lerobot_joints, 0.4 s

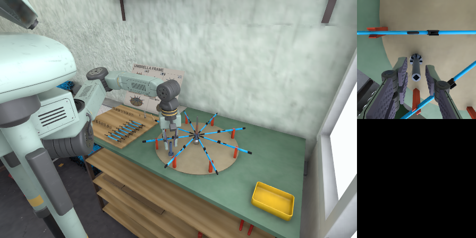R joints -42 101 80 131 75 91 45, 544 -149 73, 0 0 -100, 70 -71 0, 28. Torso joints 595. Base. Camera 25 -530 562, 73 48 -50, 54 -84 -1
{"j1.pos": -42.3, "j2.pos": 100.6, "j3.pos": 79.6, "j4.pos": 131.5, "j5.pos": 75.4, "j6.pos": 90.5, "j7.pos": 45.1, "grip.pos": 23, "t1.pos": 595.0, "forward.pos": 0.0, "left.pos": 0.0, "turn_left.pos": 0.0}

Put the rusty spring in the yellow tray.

{"j1.pos": -40.0, "j2.pos": 105.4, "j3.pos": 71.7, "j4.pos": 122.6, "j5.pos": 67.3, "j6.pos": 96.3, "j7.pos": 48.9, "grip.pos": 24, "t1.pos": 595.1, "forward.pos": -0.1, "left.pos": 0.0, "turn_left.pos": 0.0}
